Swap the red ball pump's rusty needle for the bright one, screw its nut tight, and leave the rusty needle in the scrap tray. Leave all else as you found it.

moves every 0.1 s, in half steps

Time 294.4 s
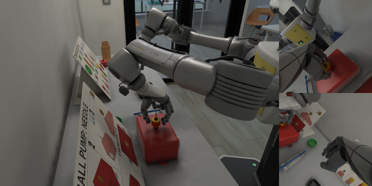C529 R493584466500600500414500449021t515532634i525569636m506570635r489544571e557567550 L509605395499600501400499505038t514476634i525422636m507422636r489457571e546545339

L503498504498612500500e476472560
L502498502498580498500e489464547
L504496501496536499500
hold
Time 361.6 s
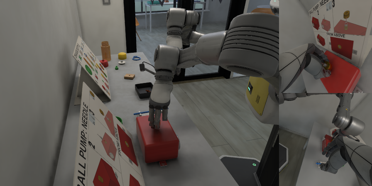C529 R535584458500600500484500401030t515527634i526573635m507574636r489544571e562569559 L509607395500600500520500598026t515472635i526429636m507430636r489457571e552526346

L502498500500510500500t501488496i499506497m499506497r500500499
L502500500500548500500t502476492i498512496m499511495r500500497
L502498500500588502500t503468488i498516495m499515494e532516440
L504498499500606502500t503469488r500500497
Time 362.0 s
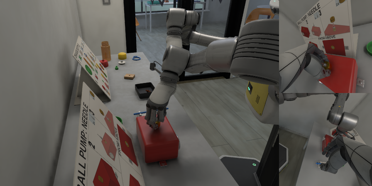C529 R535584458500600500484500401030t515527634i526573635m507574636r489544571e562569559 L509607395500600500560500580023t515470634i526430635m506431635r489457568e556528339

L504498499500610502500t503469488r500500497
L502498500500612500500t503470489r500500497e567542402
L502498500502612500500t503470489r500499497
L504496499502612502500t503470489i497516495r500499497
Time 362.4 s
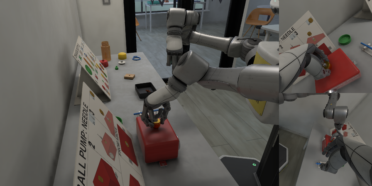C529 R535584458500600500484500401030t515527634i526573635m507574636r489544571e562569559 L509607395501600499599499512022t515469634i526430635m506431635r489456564e569536320

L504496499502610502500t502470489r500499497
L504498501502604502500t502470489r500499497e558518457
L502496502502596502500t502471489
L502496502502580502500t502471489r500499499
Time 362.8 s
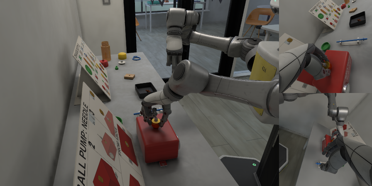C529 R535584458500600500484500401030t515527634i526573635m507574636r489544571e562569559 L509607395500600499586500448023t515469634i525430635m506431635r489455561e581540310

L502496502502568500500t502471489r500499499
L502496502502562500500t502471489
L504498501500558500500t502471489i498518494
L507496503500544500500t501471490
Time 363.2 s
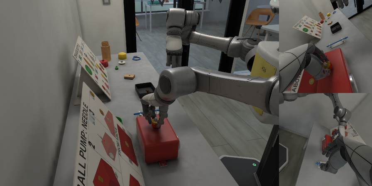C529 R534584458500600501484500401030t515527634i526573635m507574636r489544571e562569559 L508607394499600500553501415022t516468634i525428636m505432635r489454560e581540310

L507496505500530498500t501472490
L504496501500494500500t501472490
Lt501472490m501511495
Lt501472490
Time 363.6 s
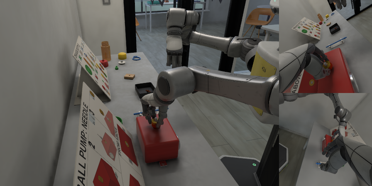C529 R535584458500600500484500401030t515527634i526573635m507574636r489544571e562569559 L508607394499600501550501413021t516468634i525428636m506432635r489454560e581540310

L505498503t500472489i498519493
Lt500472490
Lt500472490
L507496505498506500500t500472490i497519494
L509496504498514500500t500472490
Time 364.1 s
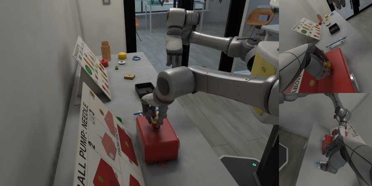C529 R535584458500600501484501401030t515527634i526573635m507574636r489544571e562569559 L508607394498600500548501412021t515468634i526429636m506432635r489454560e581540310

L509498506500520500500t500472490
L509498506500522498500t500472490
L509496506500518498500t500472490
L511498506500514498500t500472490
